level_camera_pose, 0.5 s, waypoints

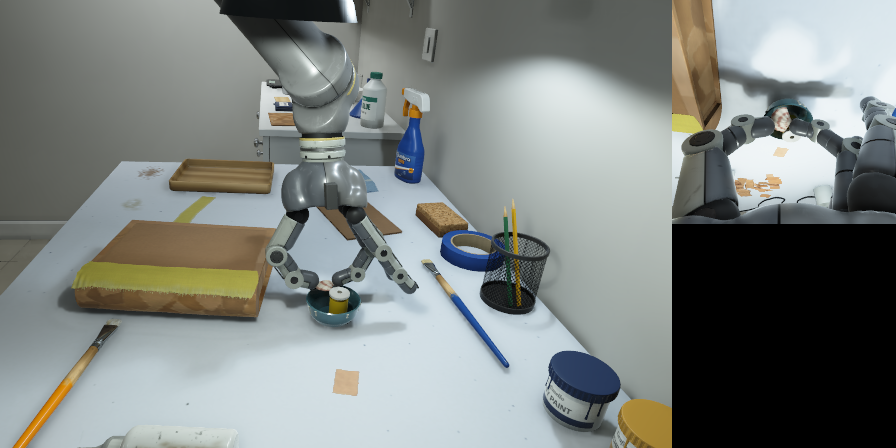R 10 354 561, 9 98 -19, 98 -5 18, 17, tips 0 -24 158, 30 105 171, 0 17 160, -30 109 169. Camera 1157, 3 42 91, 100 -6 0
R502588390509598481598495518017t500500500i500500500m500500500r500500500

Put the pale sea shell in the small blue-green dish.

R502590390509598481598494518003t500503499m500495498r500505496
